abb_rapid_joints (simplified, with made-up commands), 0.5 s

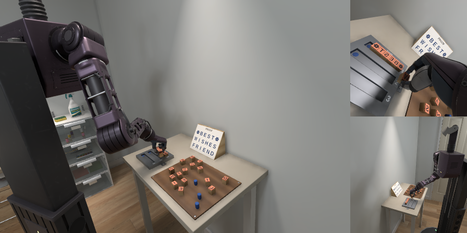R joints -20 25 -20 109 -19 -63 67, 317 -220 56, 0 0 -100, 87 -50 0, 9, tips 13 24 105, 14 53 106, 5 37 53, -8 35 48, -18 35 43. Torso joints 893. Base. Camera -355 -658 491, 85 42 -30, 41 -91 -11
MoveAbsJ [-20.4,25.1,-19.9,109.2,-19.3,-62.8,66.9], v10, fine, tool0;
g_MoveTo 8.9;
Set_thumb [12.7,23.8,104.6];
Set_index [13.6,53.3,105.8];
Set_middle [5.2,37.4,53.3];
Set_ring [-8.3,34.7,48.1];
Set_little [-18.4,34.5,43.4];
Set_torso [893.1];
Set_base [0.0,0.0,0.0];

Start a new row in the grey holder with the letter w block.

MoveAbsJ [-18.4,21.9,-21.5,107.5,-21.6,-63.9,66.5], v50, fine, tool0;
g_MoveTo 0.0;
Set_thumb [14.0,37.8,100.2];
Set_index [15.2,39.9,101.6];
Set_middle [5.2,37.3,53.3];
Set_ring [-8.3,35.5,47.4];
Set_little [-17.9,34.0,43.6];
Set_base [0.1,-0.2,0.0];
